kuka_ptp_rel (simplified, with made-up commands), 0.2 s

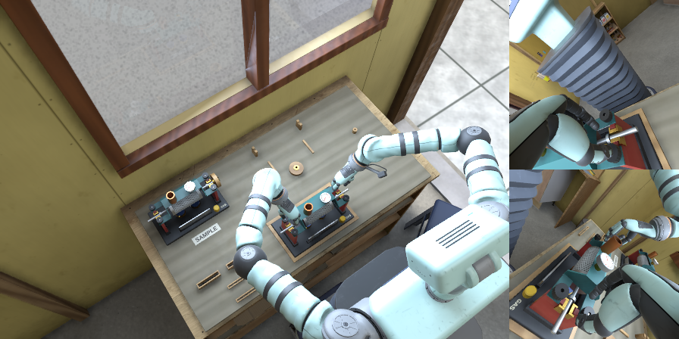R joints 56 56 -72 100 108 -51 -26, 423 -132 170, 1 -1 -100, 12 99 -1, 16, tips 13 20 104, 13 60 106, 5 36 61. L joints 70 30 -78 65 148 -106 -79, 426 87 171, 0 1 -100, 92 39 1, 16, tips 12 -20 105, 13 -60 106, 5 -37 62. Torso joints 385. Base. Camera 50 435 1609, 37 -22 -90, -56 -83 -3

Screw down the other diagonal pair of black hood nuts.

R: PTP_REL {A1 1.67, A2 -4.79, A3 1.29, A4 -8.00, A5 16.52, A6 -17.61, A7 -21.39}
R: GRIP(16.4)
L: PTP_REL {A1 -3.13, A2 8.12, A3 0.70, A4 11.73, A5 -7.55, A6 19.51, A7 12.46}
L: GRIP(15.2)
